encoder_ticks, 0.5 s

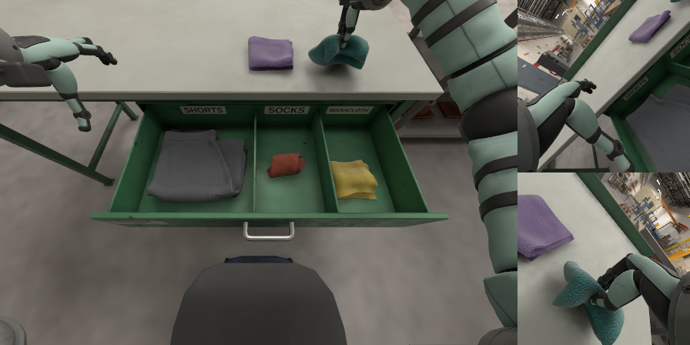R joints 93 48 -40 67 80 -94 60, 758 -217 286, 3 0 -100, 100 0 3, 11, tips 11 16 105, 18 40 105, 3 41 107. L joints 61 79 -4 135 114 -125 103, 491 267 336, 9 0 -100, -100 -2 -9, 81, tips 13 31 89, 18 -110 90, 3 -110 91. Torso joints 97. Base. Head 0 45. Camera 246 1 550, 42 0 -91, 0 -100 0
3103,2595,1593,2814,2957,979,2729,11,11,16,105,18,40,105,3,41,107,2737,2948,2007,3584,3350,628,3220,81,13,31,89,18,-110,90,3,-110,91,97,0,0,2048,2047,2560

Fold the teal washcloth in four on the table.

3064,2704,1599,2997,3042,910,2831,0,18,62,83,14,14,88,5,25,97,2737,2948,2007,3584,3350,628,3220,81,12,32,89,18,-110,90,4,-110,91,97,0,0,2048,2047,2560
